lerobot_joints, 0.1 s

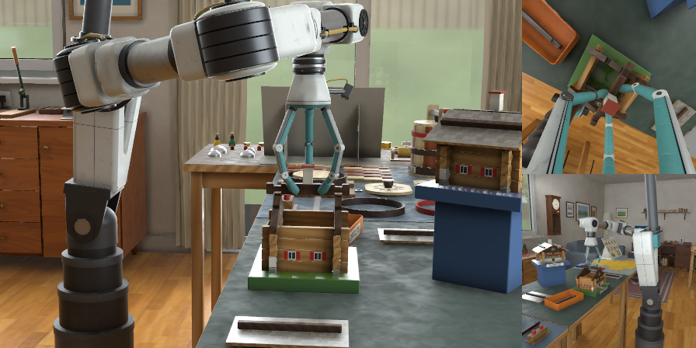R joints 111 48 -91 116 -79 95 -21, 437 -132 161, 1 -2 -100, -1 -100 2, 27, tips 0 -7 200, 23 13 200, -23 13 200. Torso joints 253. Base. Camera 432 -1606 425, -5 99 -16, 100 6 1
{"j1.pos": 110.6, "j2.pos": 47.8, "j3.pos": -91.2, "j4.pos": 116.1, "j5.pos": -79.4, "j6.pos": 94.6, "j7.pos": -20.9, "grip.pos": 16, "thumb_x.pos": 0.0, "thumb_y.pos": -7.3, "thumb_z.pos": 199.5, "index_x.pos": 22.6, "index_y.pos": 13.5, "index_z.pos": 199.8, "middle_x.pos": -22.9, "middle_y.pos": 13.0, "middle_z.pos": 199.7, "t1.pos": 253.3, "forward.pos": 0.0, "left.pos": 0.0, "turn_left.pos": 0.0}

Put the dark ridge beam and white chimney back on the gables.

{"j1.pos": 110.0, "j2.pos": 47.7, "j3.pos": -91.6, "j4.pos": 116.4, "j5.pos": -80.4, "j6.pos": 94.2, "j7.pos": -20.8, "grip.pos": 7, "thumb_x.pos": 0.0, "thumb_y.pos": 0.7, "thumb_z.pos": 197.3, "index_x.pos": 20.1, "index_y.pos": 7.9, "index_z.pos": 198.6, "middle_x.pos": -19.9, "middle_y.pos": 6.9, "middle_z.pos": 198.3, "t1.pos": 253.3, "forward.pos": 0.0, "left.pos": 0.2, "turn_left.pos": 0.0}
